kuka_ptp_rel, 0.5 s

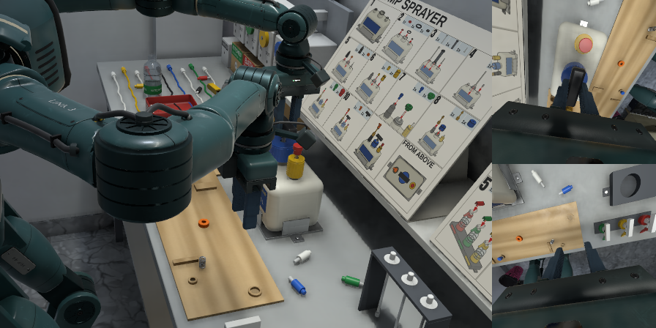R joints 102 64 -105 118 -88 84 -128, 396 -277 185, 0 -1 -100, 0 -100 1, 40. L joints 95 -7 -100 41 101 -87 136, 577 -27 200, 0 1 -100, -100 1 0, 21. Torso joints 410. Base. Camera 119 -933 689, 33 80 -50, 94 -35 7

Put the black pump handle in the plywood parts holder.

R: PTP_REL {A1 -0.04, A2 -0.01, A3 -0.03, A4 -0.03, A5 -0.03, A6 -0.05, A7 -0.02}
L: PTP_REL {A1 6.06, A2 -1.13, A3 1.31, A4 -2.88, A5 3.44, A6 -5.57, A7 -1.60}
L: GRIP(12.0)
